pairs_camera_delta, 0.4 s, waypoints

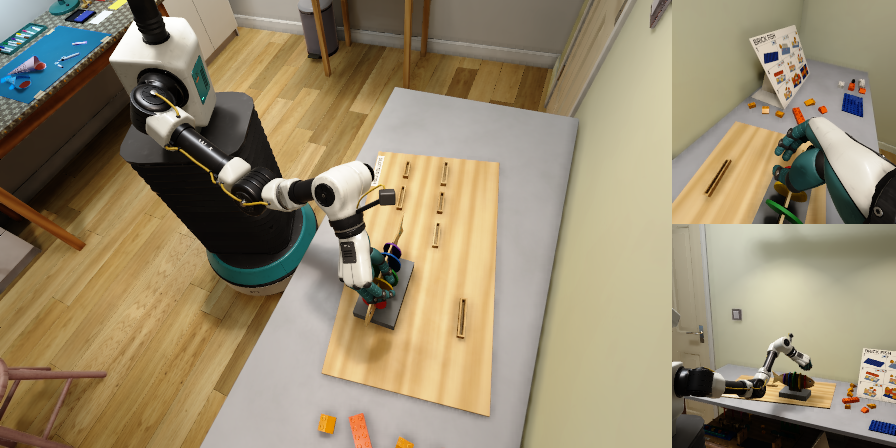R 103 123 715, 62 50 60, -28 86 -43, 12, tips 15 33 124, 24 60 125, 7 60 125, -10 40 67, -21 39 60. Base. Camera 864, -14 -53 -84

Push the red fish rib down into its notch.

position x=-57 y=-22 z=+5 rotation rx=-1.3 ry=+1.1 rz=+5.0 grip=+1 thumb thumb_x=+0 thumb_y=-1 thumb_z=+0 index index_x=+0 index_y=+0 index_z=+0 middle middle_x=+0 middle_y=-1 middle_z=+0 ring ring_x=+0 ring_y=+1 ring_z=-1 little little_x=+0 little_y=+0 little_z=+0 | base forward=+0 left=+0 turn_left=+0.0
